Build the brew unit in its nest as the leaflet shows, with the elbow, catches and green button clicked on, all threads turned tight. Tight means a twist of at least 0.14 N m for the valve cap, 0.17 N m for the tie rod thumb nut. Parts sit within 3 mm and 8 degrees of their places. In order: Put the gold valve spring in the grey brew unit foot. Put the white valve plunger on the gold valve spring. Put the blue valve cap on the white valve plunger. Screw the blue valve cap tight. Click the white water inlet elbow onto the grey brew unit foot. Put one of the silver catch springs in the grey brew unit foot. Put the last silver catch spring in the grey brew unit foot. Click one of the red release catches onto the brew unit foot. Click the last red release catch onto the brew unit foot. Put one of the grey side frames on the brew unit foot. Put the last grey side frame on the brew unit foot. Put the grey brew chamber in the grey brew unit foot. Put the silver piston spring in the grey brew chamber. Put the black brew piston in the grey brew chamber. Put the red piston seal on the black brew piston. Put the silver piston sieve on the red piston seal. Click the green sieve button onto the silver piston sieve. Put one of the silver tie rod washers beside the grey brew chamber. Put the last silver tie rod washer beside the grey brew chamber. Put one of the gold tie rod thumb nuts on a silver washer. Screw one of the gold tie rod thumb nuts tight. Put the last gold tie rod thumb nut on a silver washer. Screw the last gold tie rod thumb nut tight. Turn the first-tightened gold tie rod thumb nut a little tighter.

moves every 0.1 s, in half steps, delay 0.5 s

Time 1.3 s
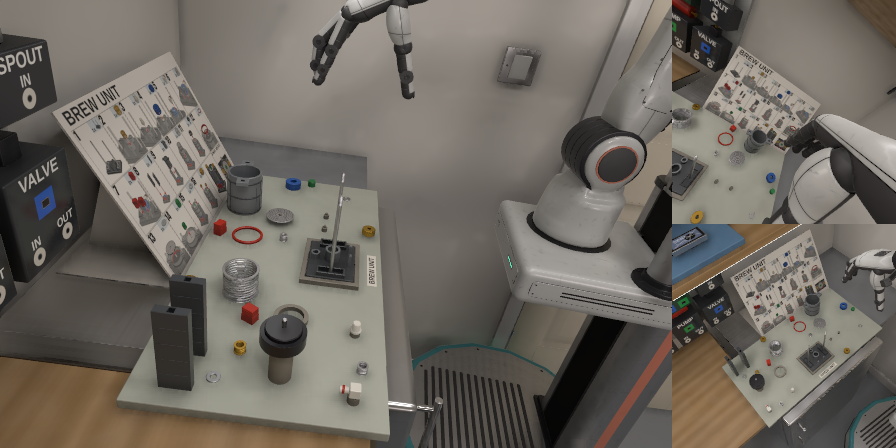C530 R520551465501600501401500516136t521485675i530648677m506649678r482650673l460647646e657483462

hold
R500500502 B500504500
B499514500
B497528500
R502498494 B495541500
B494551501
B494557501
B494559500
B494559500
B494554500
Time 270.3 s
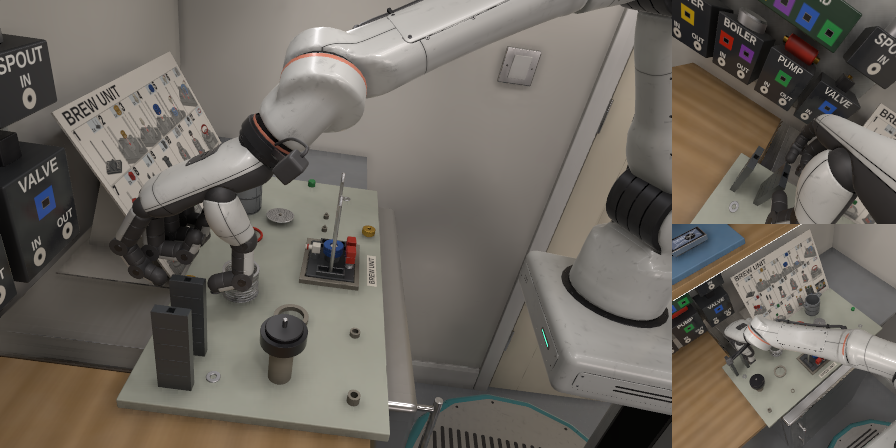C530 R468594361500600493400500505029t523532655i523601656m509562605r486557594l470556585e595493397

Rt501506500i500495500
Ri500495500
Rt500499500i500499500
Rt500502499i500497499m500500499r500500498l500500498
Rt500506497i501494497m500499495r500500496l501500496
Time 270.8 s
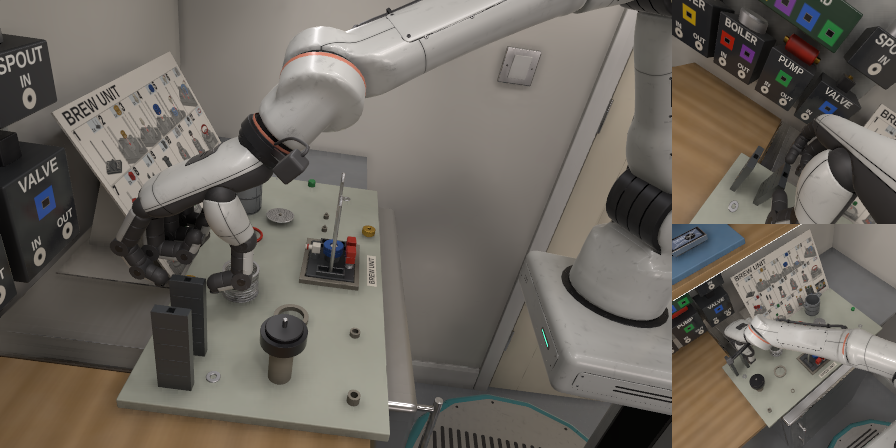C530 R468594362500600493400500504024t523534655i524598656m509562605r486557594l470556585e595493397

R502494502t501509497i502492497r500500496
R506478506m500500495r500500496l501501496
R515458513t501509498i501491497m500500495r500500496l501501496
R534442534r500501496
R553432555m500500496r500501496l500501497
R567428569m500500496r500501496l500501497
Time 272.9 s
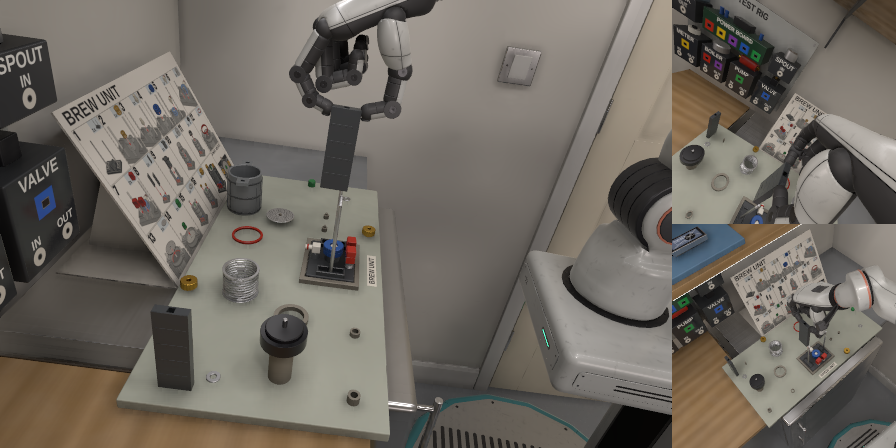C530 R513550407499600492400499504019t524538655i524594656m509563589r486560579l469559572e651482409

hold
hold
hold
hold
hold
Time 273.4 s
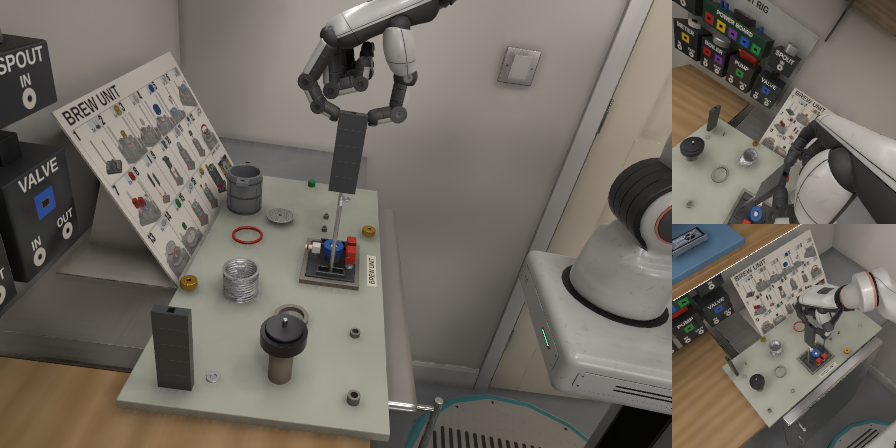C530 R514552408500600492400500504019t524538655i524594656m509563589r486560579l469559572e650482409

R500500500
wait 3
R504502500
R506504500
R504504500
R502504500
R500504500
R500502502
R500502502
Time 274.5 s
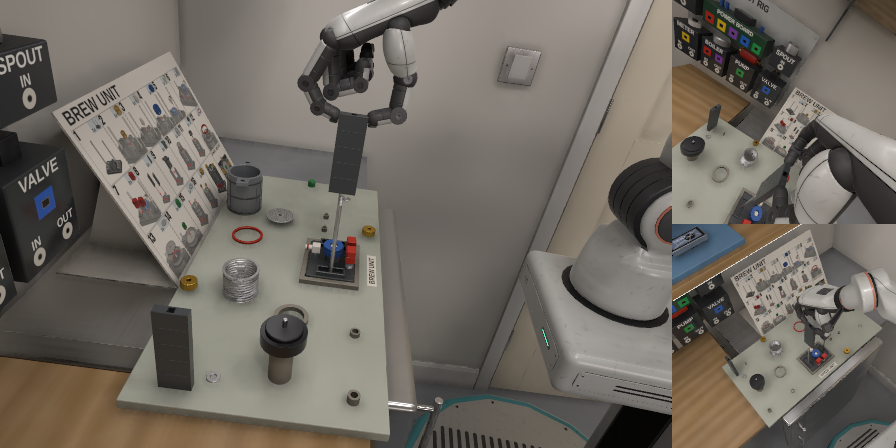C530 R514553408500600492400500504019t524538655i524594656m509563589r486560579l469559572e650482409

R500502502
R498502502
hold
R502502502
hold
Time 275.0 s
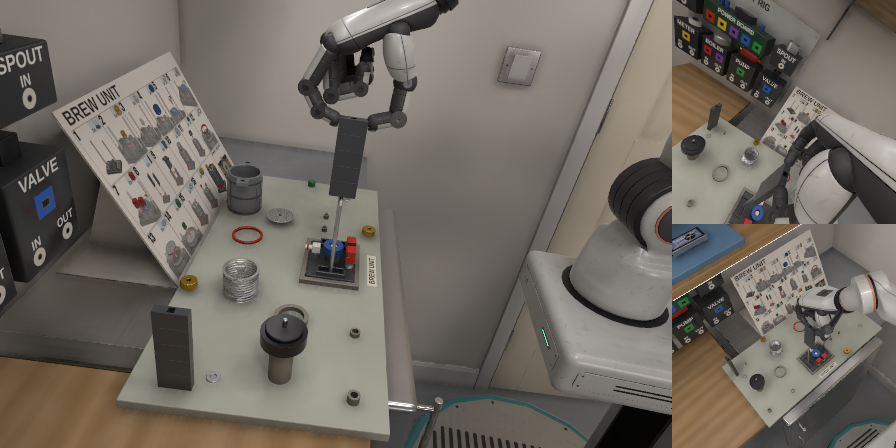C530 R514554408500600492400500504019t524538655i524594656m509563589r486560579l469559572e650482409

R502502500
hold
hold
hold
R502518502
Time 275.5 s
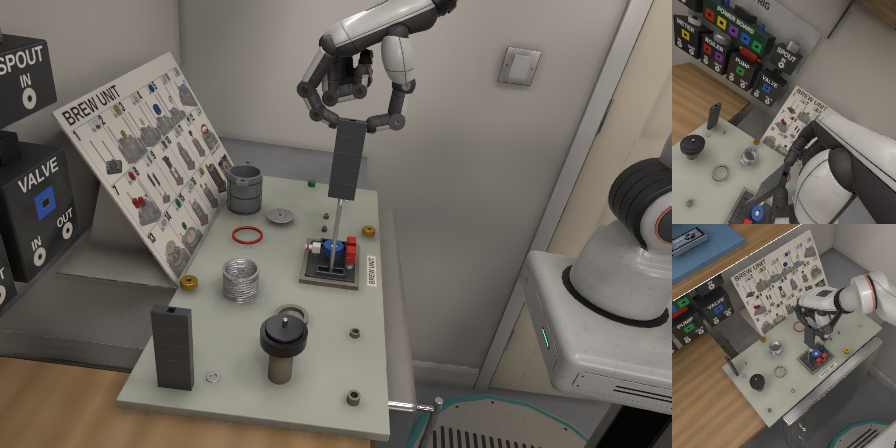C530 R514555408500600492400500504019t524538655i524594656m509563589r486560579l469559572e650482409

R500542502
R500564500
R502578500
R502586500
R500588500
R500582502
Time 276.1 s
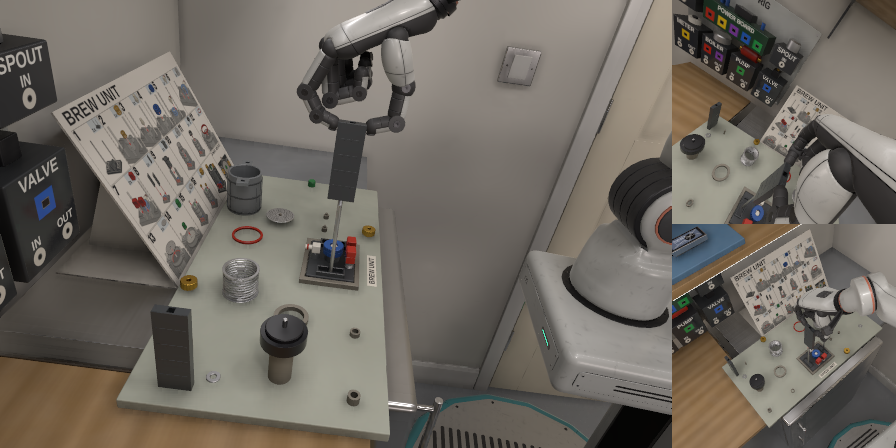C530 R514558408500600492400501504019t524538655i524594656m509563589r486560579l469559572e649482409

R502570502502500500500
R502552500
R500530500
R502516502
hold
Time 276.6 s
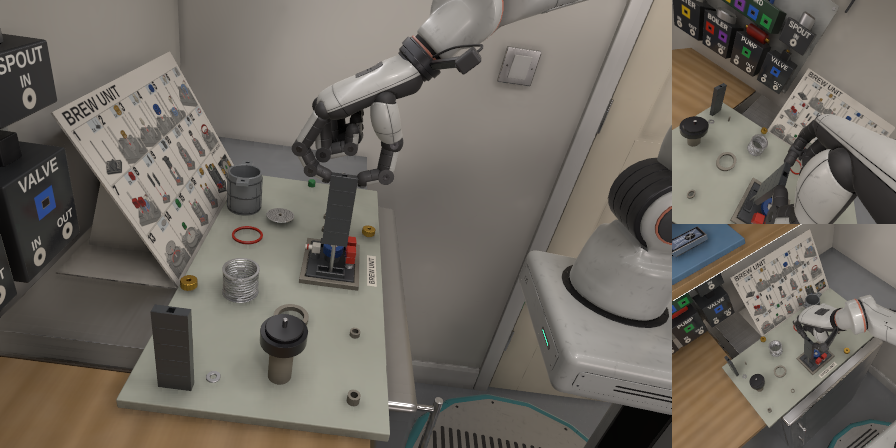C530 R513581407501600492400501504019t524538655i524594656m509563589r486560579l469559572e643481409

hold
hold
Rt501505499i501496499
R502498500t500499500i500499500
Ri500501500
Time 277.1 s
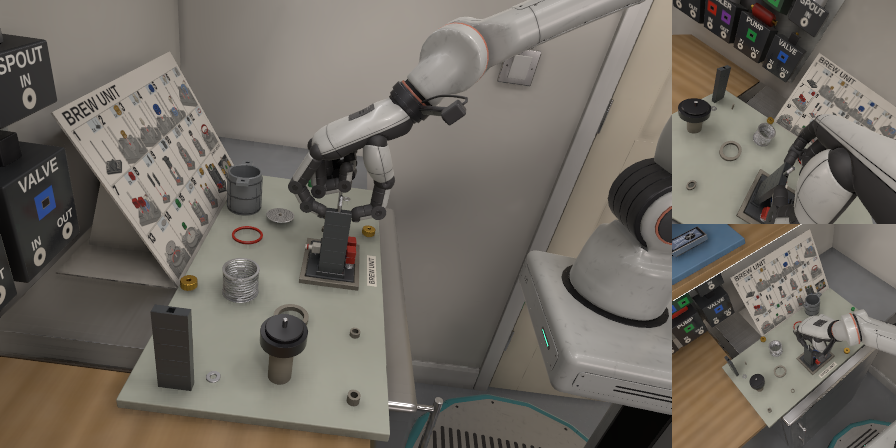C530 R513591408501600493400501504019t524538654i524594656m509563589r486560579l469559572e639481409

Rt500498500i500501500
Rt500498500i500502500
Rt500498500i500503500
Rt499495501i499506500m500499506r500500504l501498504
Rt499497500m500498510r500498505l500498504
Rt500498500m500498511r500498510l501497508
Rm500500509l500499505
Rm500501506l501500505
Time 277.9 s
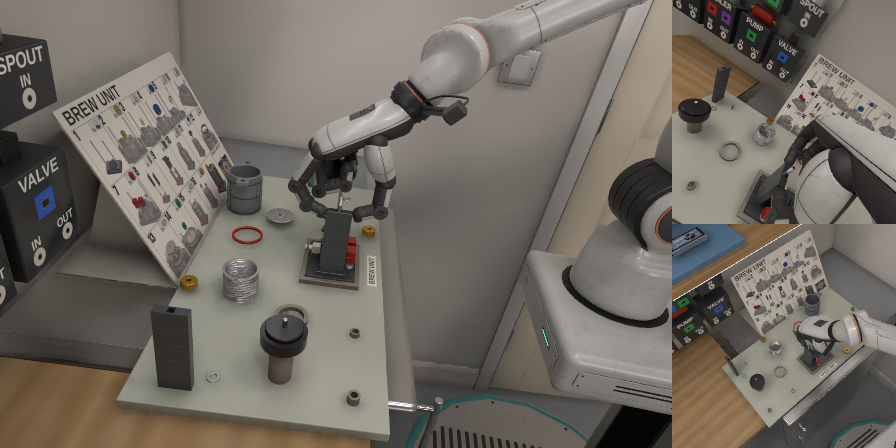C530 R514591407501600493400501504024t524535655i524596656m509563589r486560579l469559572e639481409

Rr500500503l501500502
Rm500500502r500500503l501500502
R500496500l500500502
R500484500r500499502l500500502
R500468500
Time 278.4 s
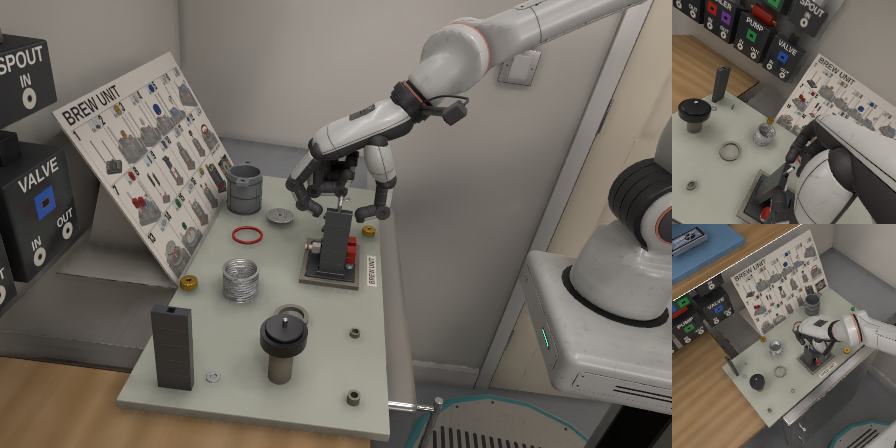C530 R513591407501600493400501504029t523532655i523602656m509561602r486558589l469556580e639481409

R487456481l501499501
R463454450l501499501
R442464425
R430484411
R425498404498500502500
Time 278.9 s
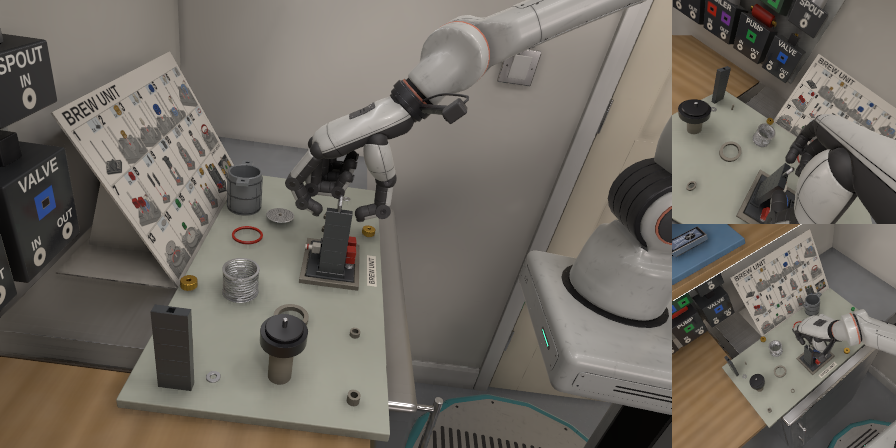C530 R513589407501600493400501504029t524531655i523602656m509562605r486557593l469556583e641481409

R427504401
R427502401
R427502401
R427502403
R429502405
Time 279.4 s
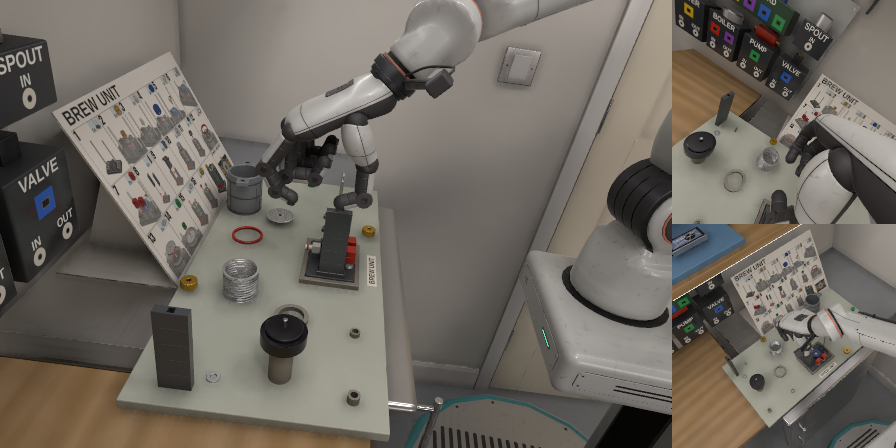C530 R500580390501600494400502504029t523531655i523602656m509562605r486557594l470555584e627482408

R436504415
R446506429498502504500
R459510448
R477514471
R489512489
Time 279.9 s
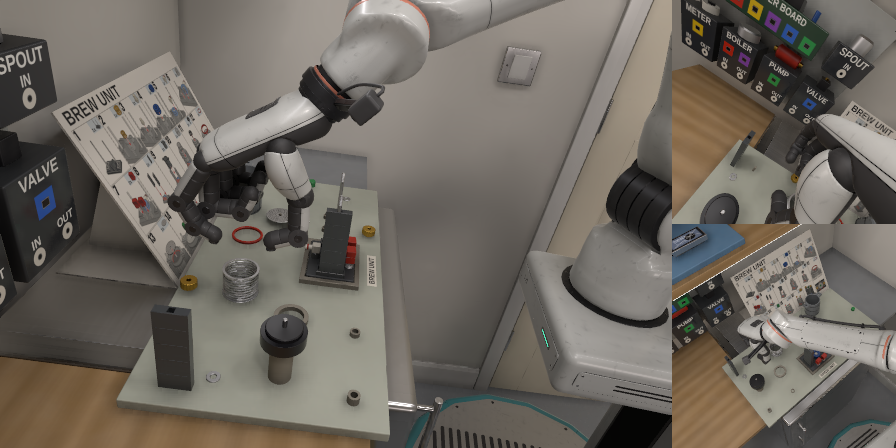C530 R479581363501600494400501504029t523531655i523602656m509562605r486557594l470555585e605488399

hold
R502498500
R502498502498500500500
R502498502
hold
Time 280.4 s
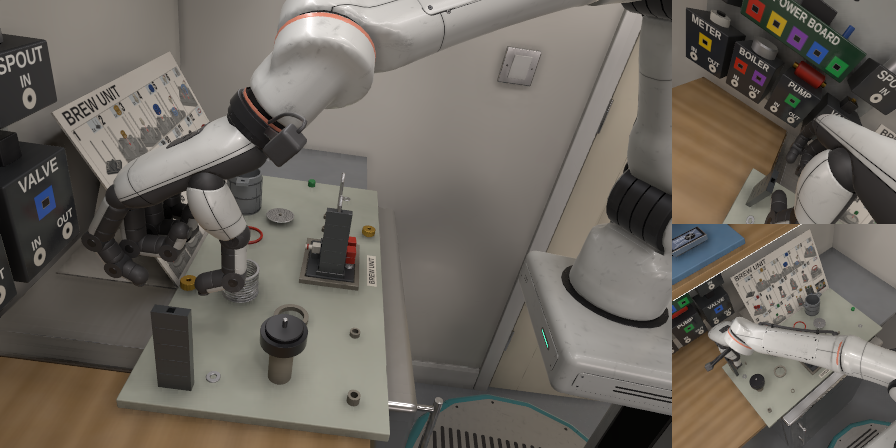C530 R467585348500600494400500505029t523531655i523602656m509562605r486557594l470555585e594494392

hold
hold
hold
R502496502
hold
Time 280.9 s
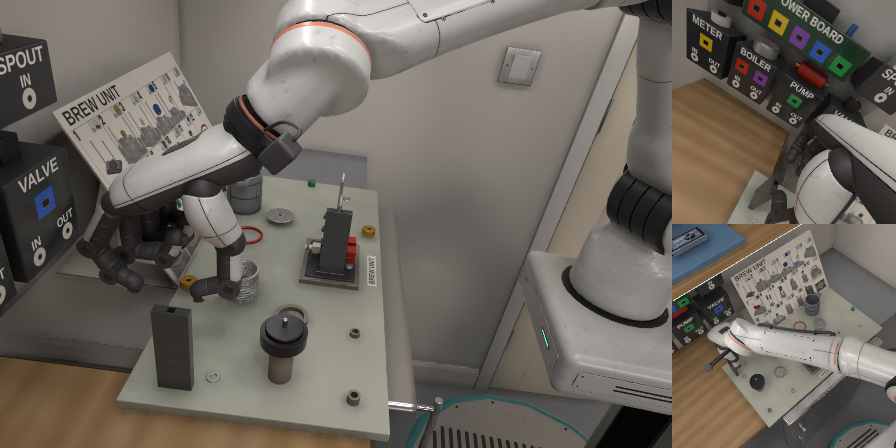C530 R467585348500600493400500505029t523531655i523602656m509562605r486557594l470555585e594494392

hold
hold
R504516504
R506536504500498500500
R504544504
R504534502
R504518502
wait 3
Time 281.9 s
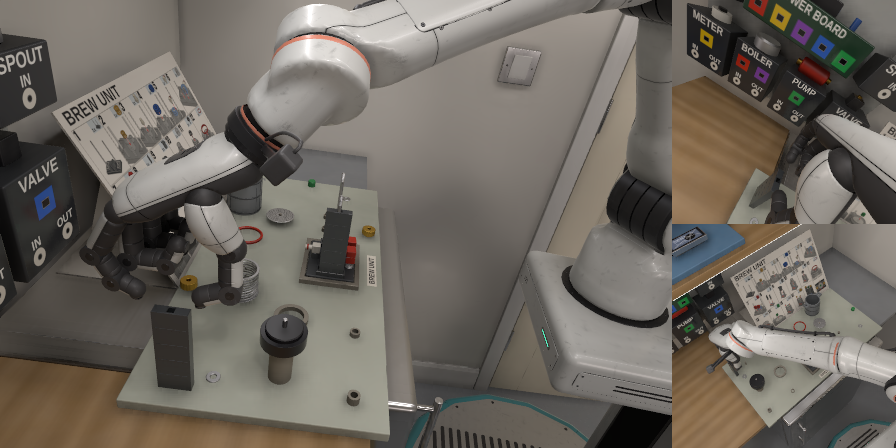C530 R467590348500600493400500504029t523531655i523602656m509562605r486557594l470555585e593495392

Rt501508500i501495500
hold
Ri501495500
Rt500503500i500495500
Rt499499499i500498499
Rt500503498i501495498m500500496r500501497l500501497
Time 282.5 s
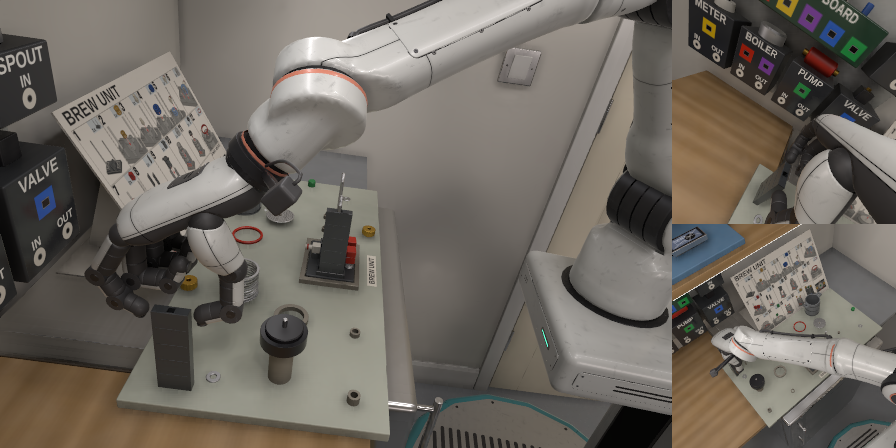C530 R467594348500600493400500504029t524532655i523602656m509562605r486557594l470555585e592495392

Rt500507497i501493497m500499495r500500496l501500496
Rt501508497r500500496l501501496
R504488504t501509497i501492497m500500495r500500496l501501496
R506470510m500500495r500500496
R518452531t501508498r500501496l501501497
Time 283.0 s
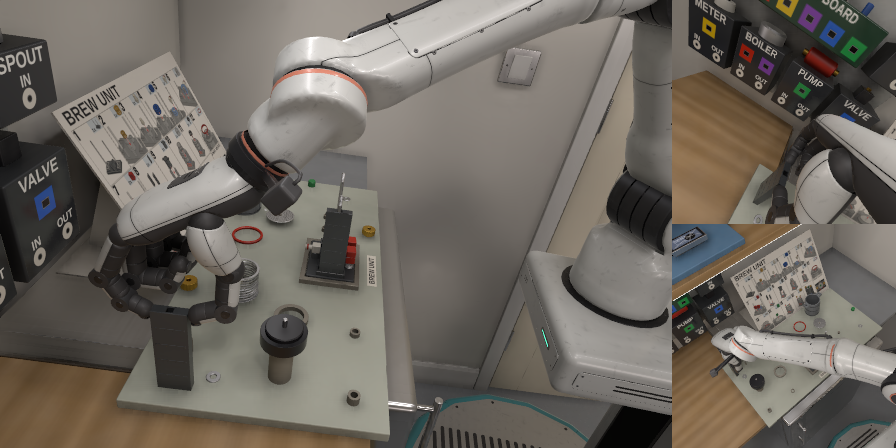C530 R467594348500600493400500504020t524537655i524596656m509562604r486557593l470556584e592495392

R535444558m500500496r500501496l500501497
R548442582i501492498m500500496r500501496l500501497
R555444593
R557448597m500501497r500501497l500501497
R557448599
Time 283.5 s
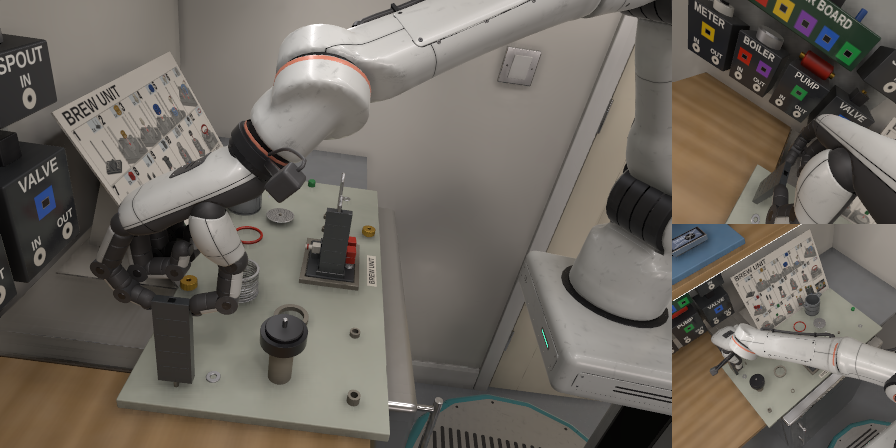C530 R469589351500600493400500505018t524539654i524595655m509561596r486557586l470557578e595493394

R557448599m500502498r499502498
R559448597
R559448599m500502498r499502498
R557446599
R557448599
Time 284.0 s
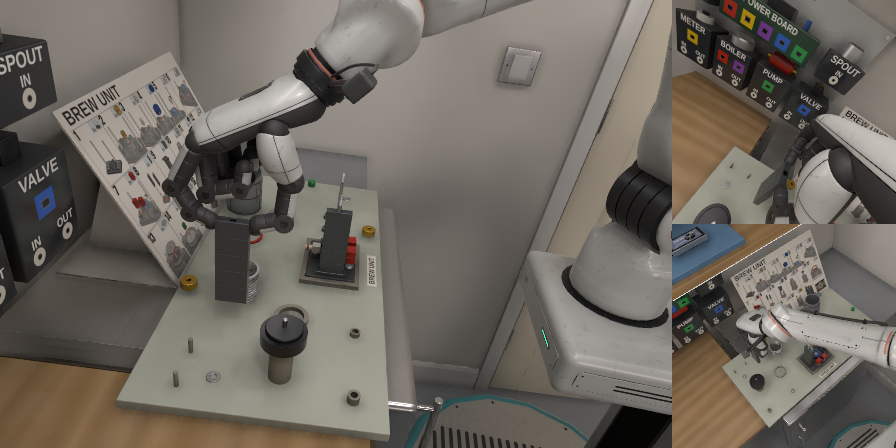C530 R483574375499600492400499504018t524539654i524595656m509562591r486559581l469559573e615484405

R557450597
R557448599
R557450597
R550462588
R544478574
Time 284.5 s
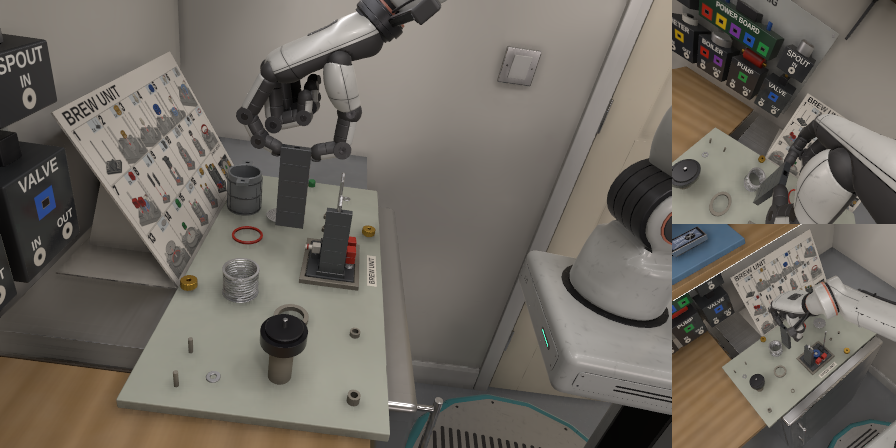C530 R499560401499600492400499504020t524539654i524595656m509564589r486560580l469559572e635481410

R531498555
R515516529
R504520510502502498500
R500510502
hold
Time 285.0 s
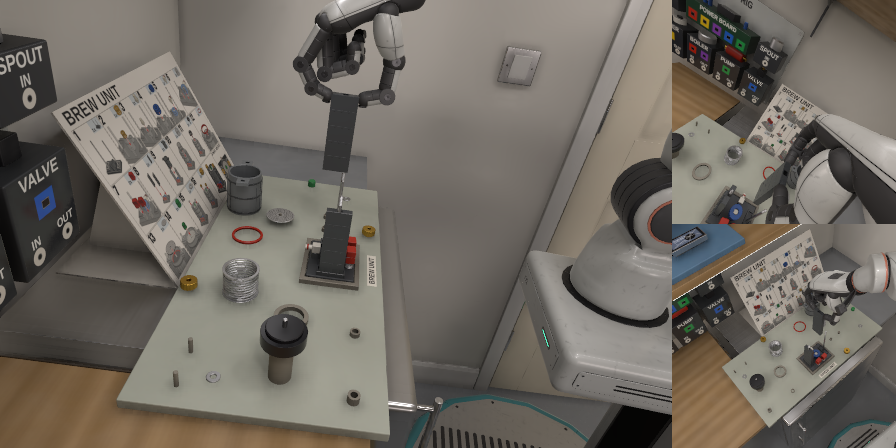C530 R513550425499600492400500504020t524539654i524595656m509564589r486560580l469559572e647482407

hold
R502500502
hold
hold
hold
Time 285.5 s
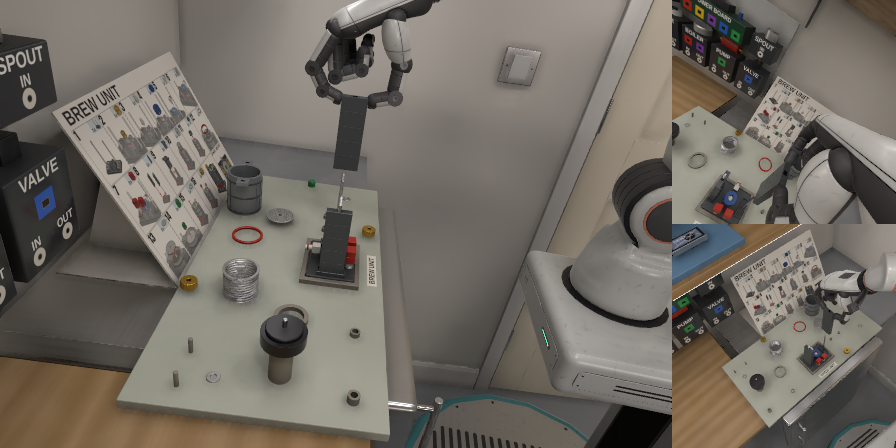C530 R515553429500600492400500505020t524539654i524595656m509564589r486560580l469559572e647482406

hold
hold
R500500500
R500500498
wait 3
R502502500
R502504500
R500506500
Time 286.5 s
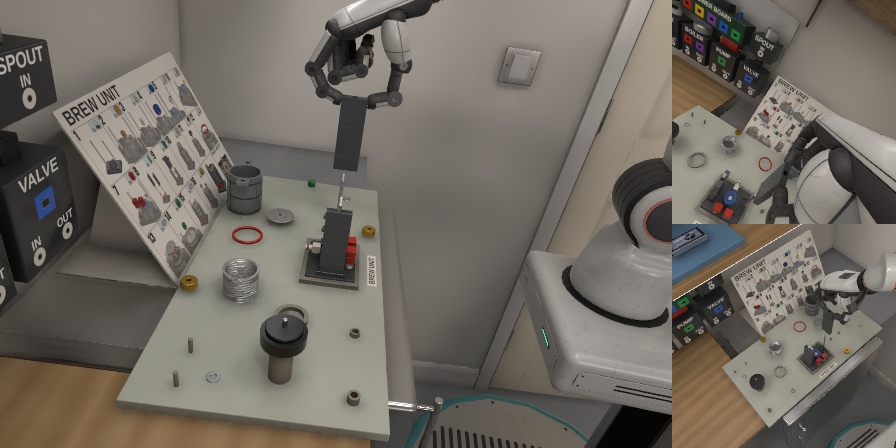C530 R515553429500600492400501505020t524539654i524595656m509564589r486560580l469559572e647482407

R500504502
R500504502
hold
R500502502
hold
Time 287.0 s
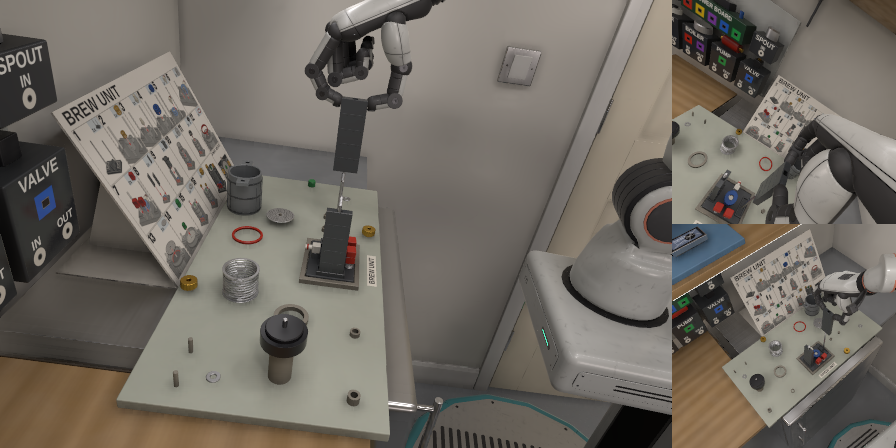C530 R515554428500600492400501505020t524539654i524595656m509564589r486560580l469559572e647482407

R500502502
hold
R500502500
R502504500
hold
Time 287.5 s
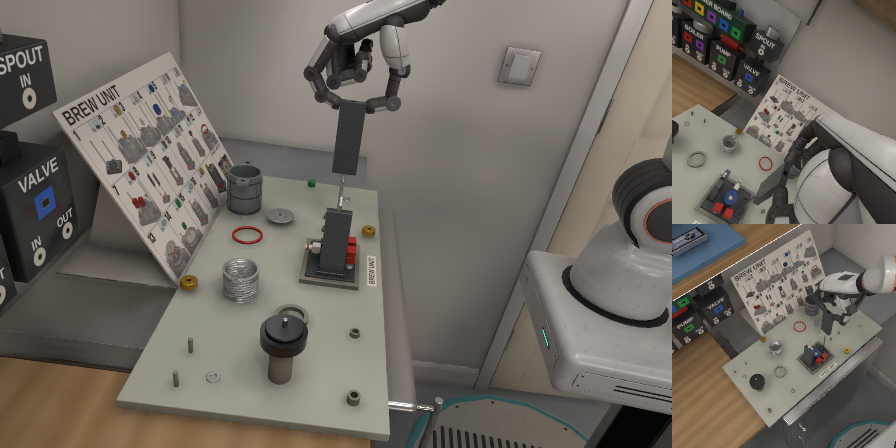C530 R515555429500600492400501505020t524539654i524595656m509564589r486560580l469559572e647482407

hold
hold
R502518500
R502542500
R500564500
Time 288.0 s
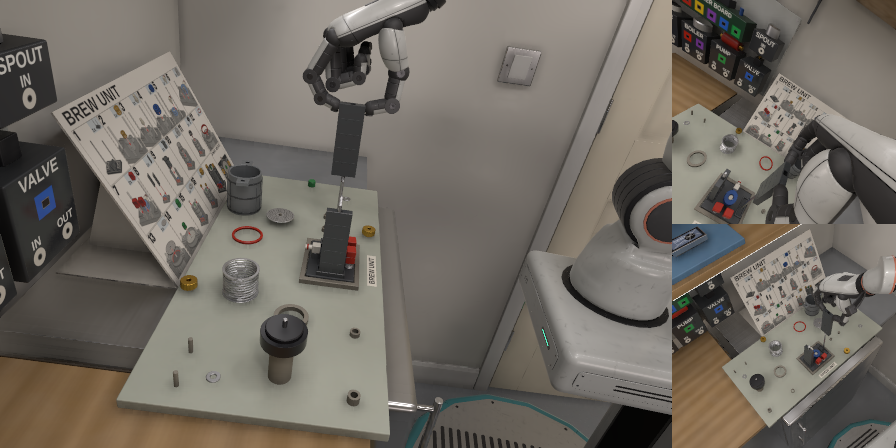C530 R515556429500600492400501505020t524539654i524595656m509564589r486560580l469559572e646482407

R502578500
R502588502500500502500
R502586502
R502578500
R504570500
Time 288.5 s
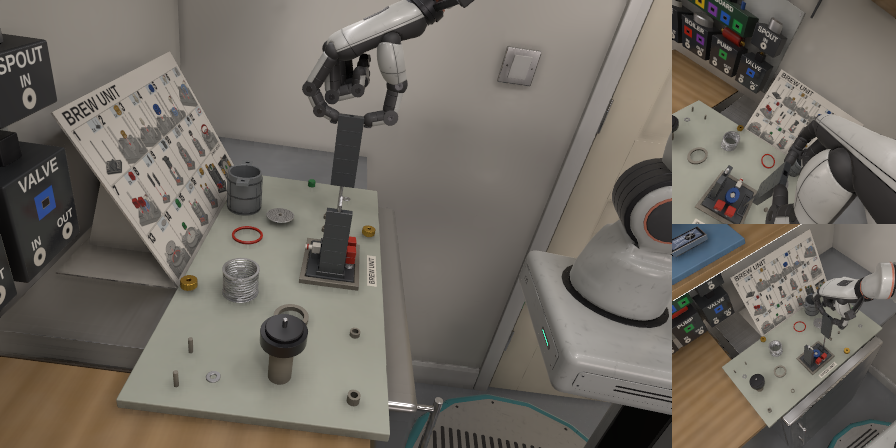C530 R515564429500600492400501505020t524539654i524595656m509564589r486560580l469559572e645481407

R502552500
R502534502
R502514502
hold
R502500500
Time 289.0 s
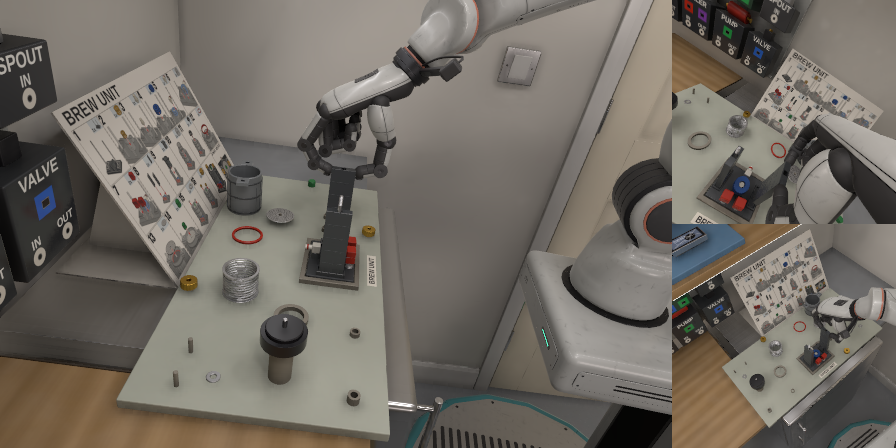C530 R515587428500600492400500504020t524539654i524595656m509564589r486560580l469559572e639481409

hold
Rt501506498i501494498
Rt500502499i500498499
Rt500499500i500501500
Rt500499500i500501500
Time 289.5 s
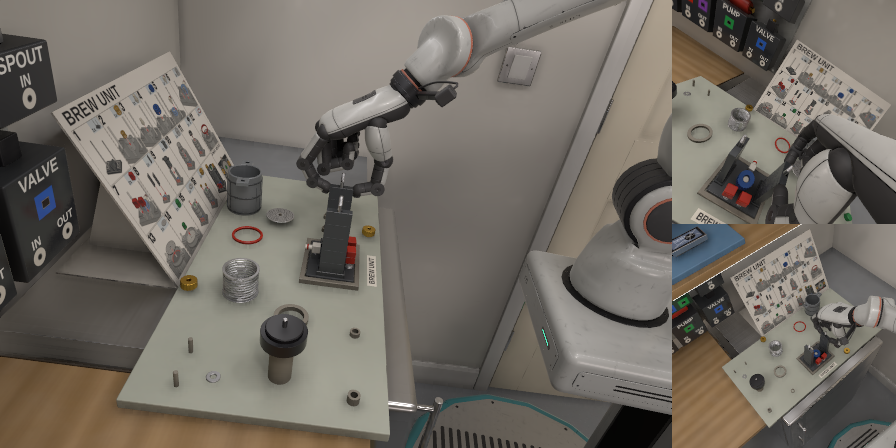C530 R515591429499600492400500505021t524538654i524595656m509564589r486560580l469559572e637481410

R500498500t500498500i500502500
Rt500498500i500502500
Rt499497500i499503500
Rm500500501r500500501l500500501
Rm500499507r500496504l500500504
Rm500499508r500497509l500498504
Rm500500508r500499506l501497508
Rm500500508r500500504l501498505
Rm500499507r500500503l500501504
R502498500m500498506r500500503l501500502
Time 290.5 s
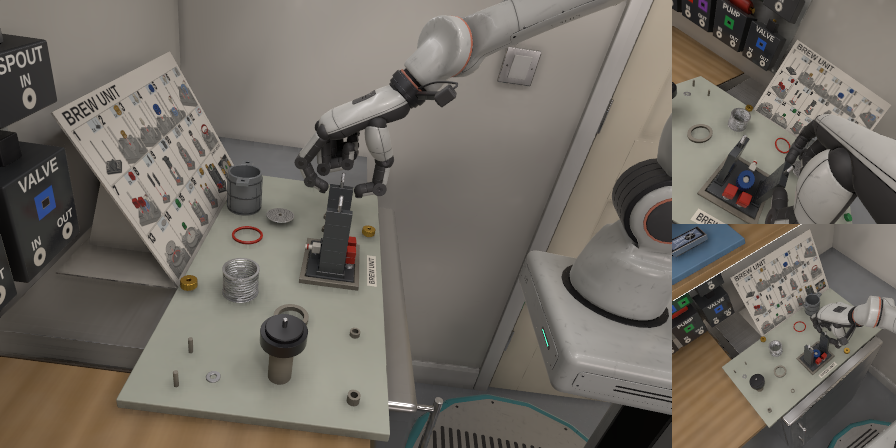C530 R515591428499600492400500505026t523534654i523599656m509564589r486560580l469559573e637481410

R502494500r500500503l501500502
R502478500r500500503
R502458502r500500503l500499502
R502442502
R500434502
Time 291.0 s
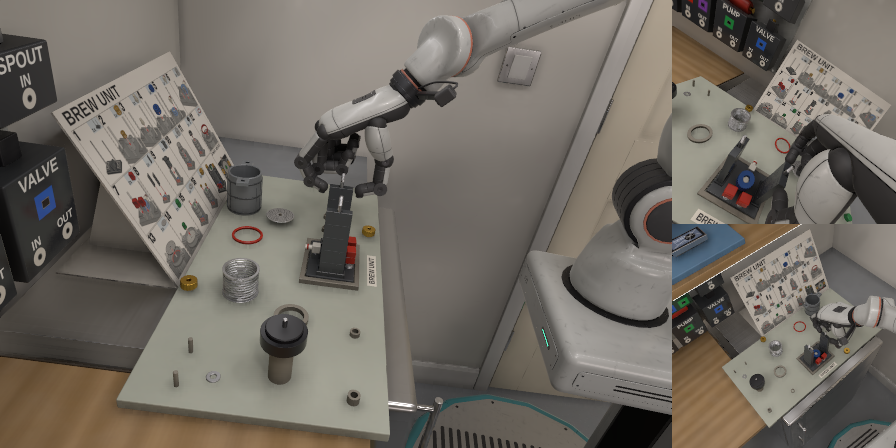C530 R515591428499600492400500505026t523534654i523600656m509563603r486557589l469557581e637481410

R500444500500500500500l501500501
R500460500
R500482500
hold
hold
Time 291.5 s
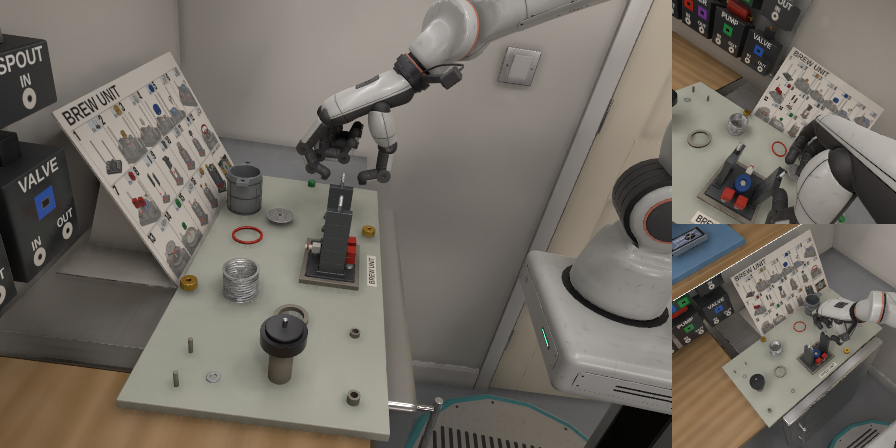C530 R515581429499600492400499505026t523534654i523600656m509562605r486557593l469556584e642481408

hold
R502498500i500501501
Rt501496506i500506508m499500507
Rt501484517i501521519m498503529
Rt500467522i506537520m498532559
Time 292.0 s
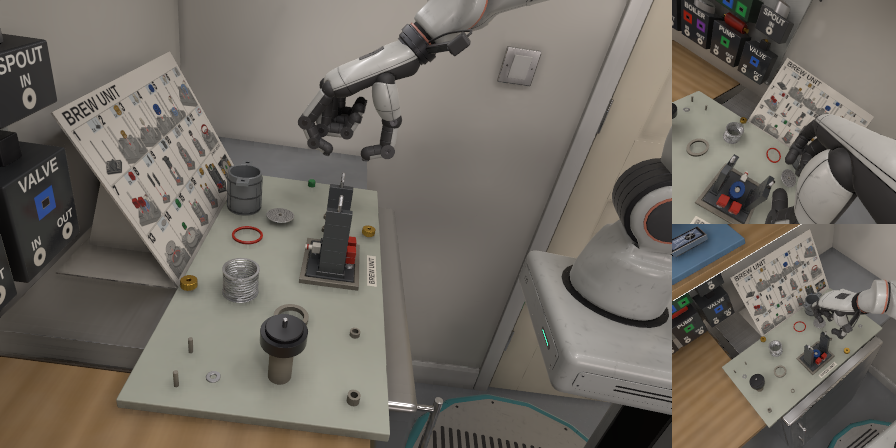C530 R515574429499600492400500505026t523534654i523600656m509562605r486557594l470556585e643481408

Rt501460515i509539511m500577563
Rt498468504i507521503m502573540
Rt498484498i505510498m502551512
Rt498494498m501522500
Rt499498499m500511499
hold
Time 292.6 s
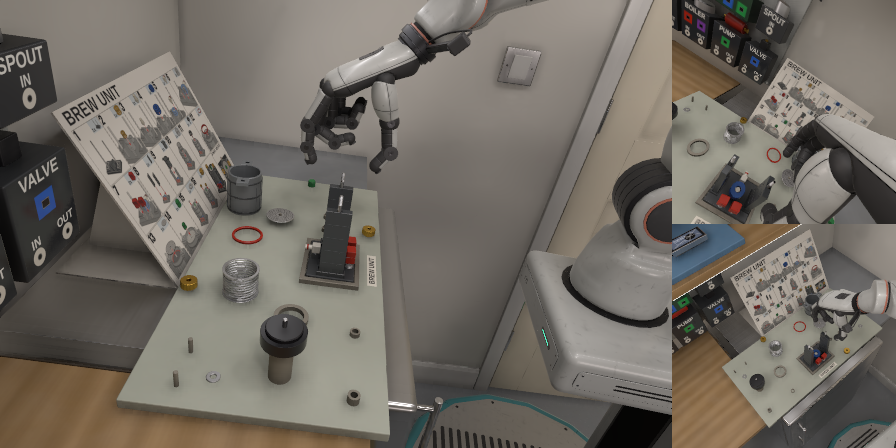C530 R515574429499600492400500505093t524501677i529639679m507593667r486557594l470556585e644481408

hold
hold
hold
R485502513502496500500t500508502i500494501m500497500
R463508526502492500500t500514502i500488501m500492500
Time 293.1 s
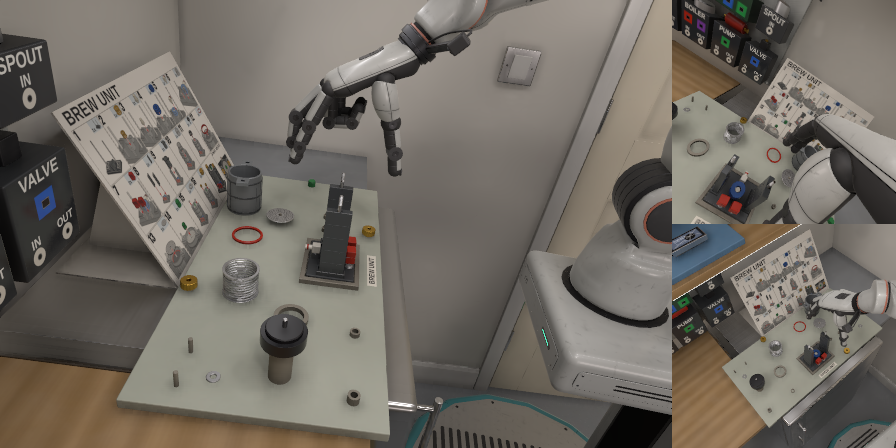C530 R515574429499600492400500505136t522484675i533649677m509649678r486557594l470556585e644481408

R436518541502486500500t500517501i500485501m500488500
R417526554504480500500t500512500i500487500m500488500
R403532565506476500500t499510500i500488500m500488500
R401532565506476502500t499512500i500488500m500488500
R401532567504478504500t500514500i500488500m500488500
R405532563504478504500i500495500m500488500
R417530556504480504500t500503500i500495500m500490500
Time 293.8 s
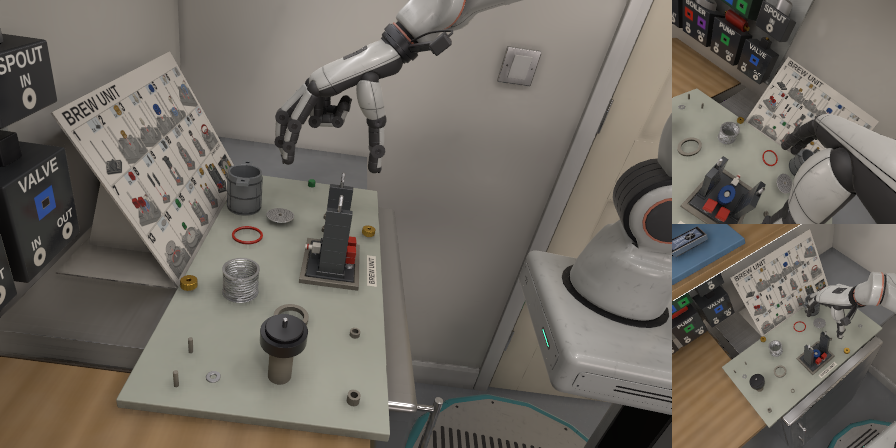C530 R505577435500600494400500496115t522500677i533634678m509639678r486557594l470556585e626482414

R436528543504484506500t500502500i500496500m500495500
R459524530504490506500t500499500i500499500m501500500
R477520517502496504500t500506500i500497500m500498500r500500499l500500498
R490510506t500501500i500499500m500499500r500499500l500499500
R500502500t500506500i500496500m500496500r500500498l500500498
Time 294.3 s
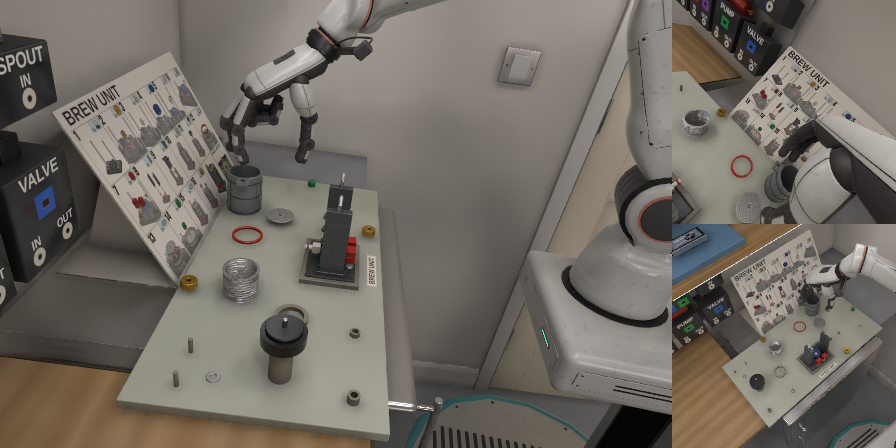C530 R478586453503600499404502474081t521517677i533619678m509620678r486557594l470556585e596494428

Rt500498500i501500500m500499500r500500501l500500501
Ri500501500
Rm500501500
Ri500501500
hold
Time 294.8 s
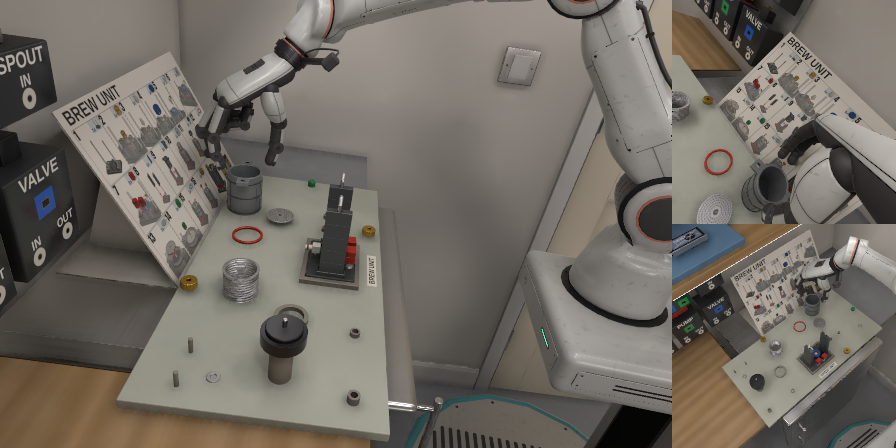C530 R469592459501600500405501467074t521520677i533615678m509616678r486557593l470555584e589499432

hold
R502516500
R502534500500498500500
R502542500
R502532500
R504516500
hold
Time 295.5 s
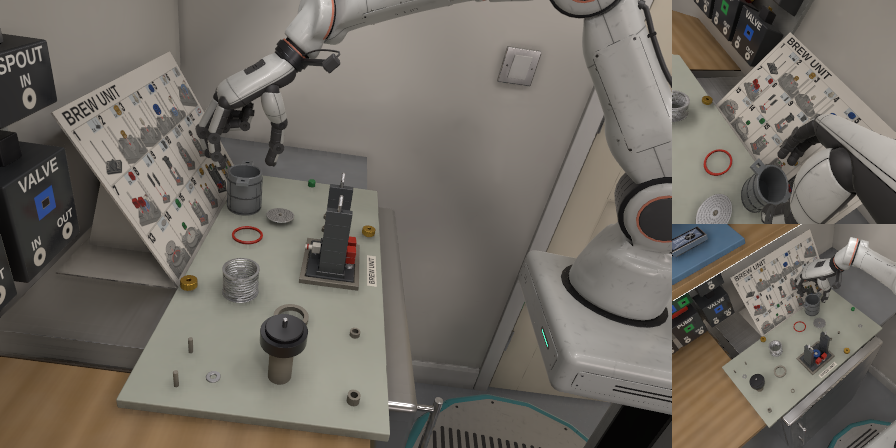C530 R469592459500600500405500468076t521518677i534615678m509615678r486557594l469556585e589499432

R502498498
hold
hold
hold
Rt500503500i500497500m500497500
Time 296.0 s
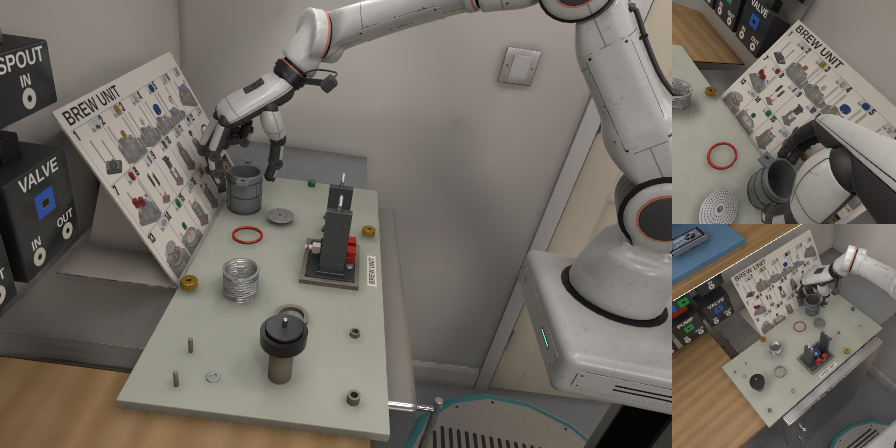C530 R470601459501600500406501467076t521518677i534615678m509615678r486557594l469556585e587500433

Rt500505500i500495500m500495500
Rt500505500i500495500m500495500
Rt500504500i500495500m500495500
Rt500504500i500495500m500495500
Rt500504500i500495500m500495500
Rt500504500i500495500m500499500
Rt500500499i500499500
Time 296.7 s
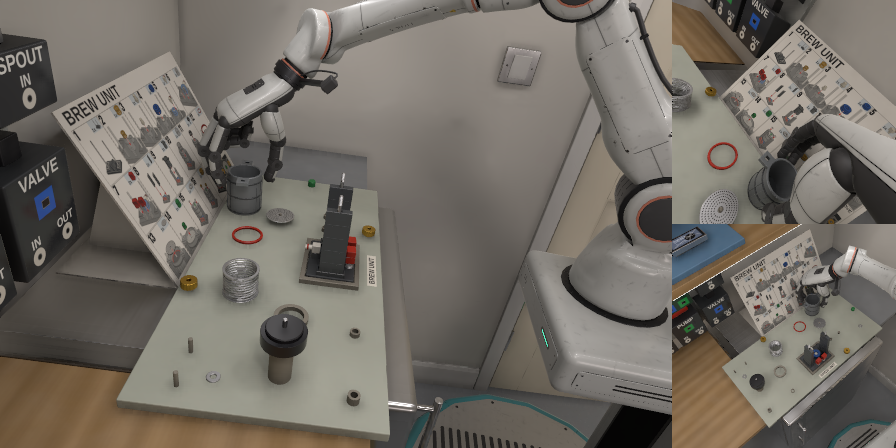C530 R470601459501600500406501467069t521521677i534612678m509612678r486557594l469556585e587500433

Rt500505499i500498499m500498499r500500499l501500499
Rt501510499i499496499m500495499r500500496l501500496
R502494500t501514498i499495499m500494498
R504478498m500494499r500500496l501501496
R512456491i499494500m500493499r500500496l501501496
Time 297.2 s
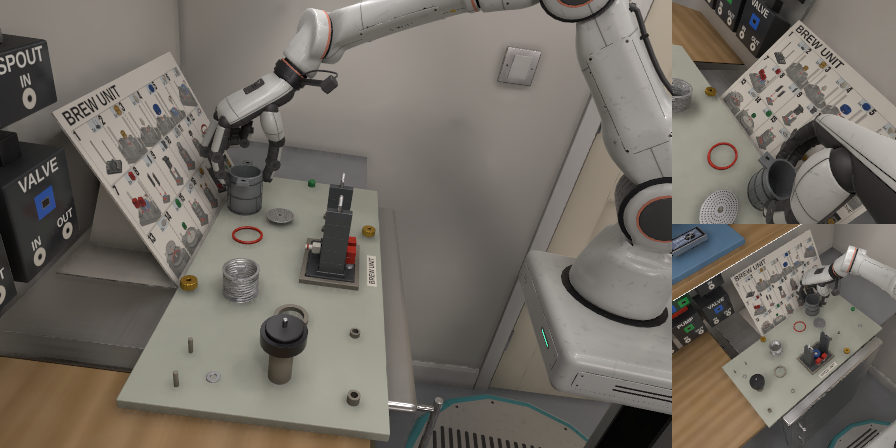C530 R470601459500600500406501467061t521524677i534606678m509607678r486557594l469556585e587500433

R527432477500502500500r500500496
R542416462500504500500i499493499r500501496l500501497
R554406449500504500500r500501496l500501497
R561406445500504500500
R563406443500504498500i500494499r500501496l500501497
R563406443500504498500
